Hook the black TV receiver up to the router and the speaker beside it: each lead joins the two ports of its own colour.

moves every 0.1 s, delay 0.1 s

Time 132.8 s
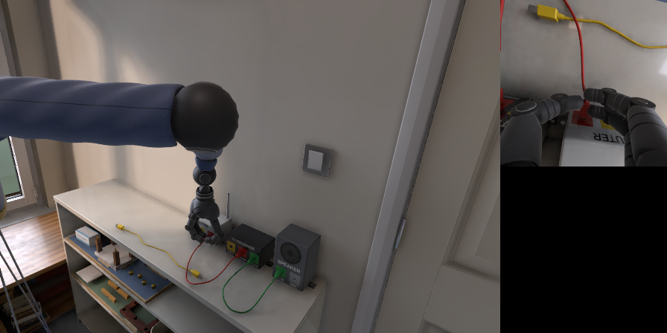C520 R470656473501600503413500548002t500488659i515509658m485517661e482523374

R504498507m500475486
R505498509
R506498511
R508498513
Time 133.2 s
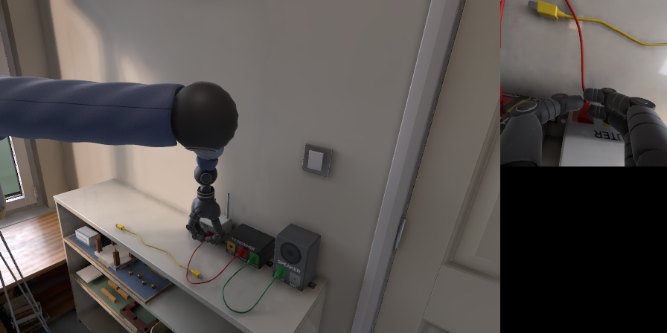C520 R471656473501600502412500548002t500488659i515509657m485517661e482523375

R509497514
R499499501500500500500
hold
R500499501
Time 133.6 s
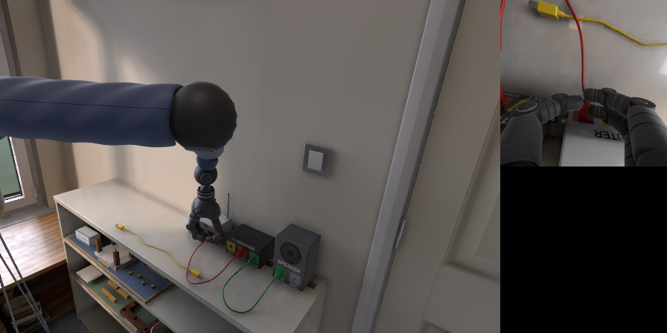C520 R471656473502600503412500548002t500488659i515508657m485517661e482523375

hold
hold
hold
R499498501
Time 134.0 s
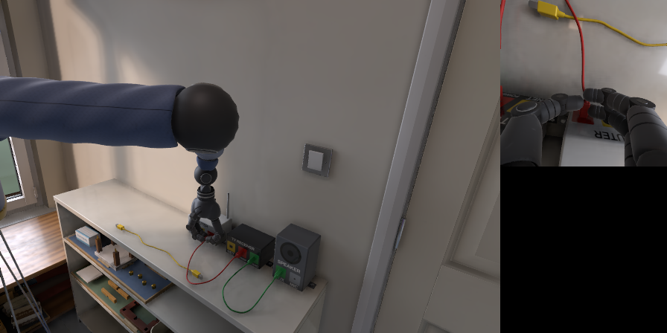C520 R471656473501600502412500548002t500488659i515508657m485517661e482523375

R498498500i500486492m500476486
R498498500t500516488i500492496m500481490
Rt500503495i500502500m500492495
R498498500501500500500t500493500i500509503m500501499
